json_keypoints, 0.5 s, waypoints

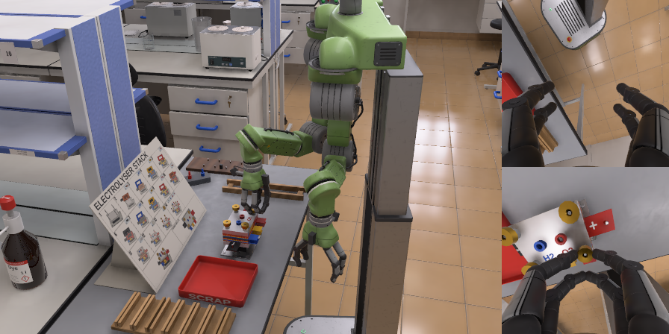R 302 46 121, -6 3 -100, -48 -88 0, 18, tips 18 -17 147, 18 17 147, -18 6 143, -18 -5 143. L 113 347 131, 0 0 -100, -83 56 0, 93, tips 18 54 147, 18 -54 147, -18 -55 146, -18 55 147. Base. Camera 180 1517 1076, 8 -88 -48, -100 -8 -4
{"right": {"points": [310.1, 42.1, 240.3, 311.5, 62.4, 120.5, 293.5, 29.2, 120.7], "thumb": [17.9, -16.8, 146.6], "index": [18.4, 17.0, 146.6], "middle": [-18.4, 5.5, 142.6], "ring": [-18.4, -4.9, 142.8]}, "left": {"points": [113.0, 347.5, 250.9, 66.2, 378.8, 130.9, 159.6, 316.0, 130.9], "thumb": [18.4, 54.2, 146.6], "index": [18.4, -54.4, 146.7], "middle": [-18.4, -54.6, 146.5], "ring": [-18.4, 54.8, 146.5]}, "base": [0.0, 0.0, 0.000]}

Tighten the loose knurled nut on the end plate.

{"right": {"points": [315.8, 46.1, 240.2, 322.2, 58.1, 120.4, 301.1, 48.8, 120.5], "thumb": [18.1, 4.3, 137.7], "index": [18.4, -12.0, 132.6], "middle": [-18.4, -10.5, 133.6], "ring": [-18.4, 12.1, 133.8]}, "left": {"points": [113.4, 347.5, 250.8, 66.3, 379.0, 130.9, 160.1, 316.0, 130.8], "thumb": [18.4, 54.1, 146.6], "index": [18.4, -54.9, 146.6], "middle": [-18.4, -55.1, 146.4], "ring": [-18.4, 55.5, 146.4]}}
